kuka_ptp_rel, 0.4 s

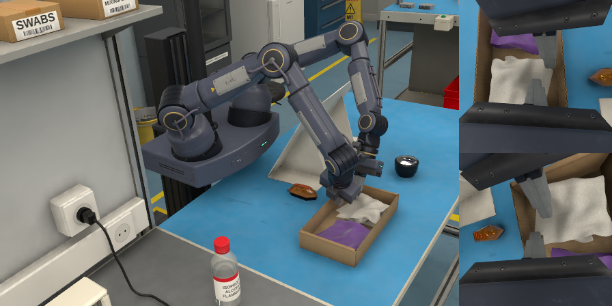R joints -32 74 -40 79 -126 -60 76, 497 -7 48, -21 39 -89, 96 -10 -27, 0. L joints 16 65 27 87 -26 32 -79, 525 41 50, 2 -51 -86, -99 8 -7, 0. Torso joints 587. Base. Camera 1049 -1115 880, -58 67 -47, 78 62 -8

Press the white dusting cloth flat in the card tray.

R: PTP_REL {A1 -0.50, A2 0.39, A3 0.67, A4 0.04, A5 0.76, A6 0.67, A7 0.08}
R: GRIP(0.4)
L: PTP_REL {A1 1.62, A2 0.34, A3 0.53, A4 0.13, A5 -0.01, A6 -0.15, A7 -1.45}
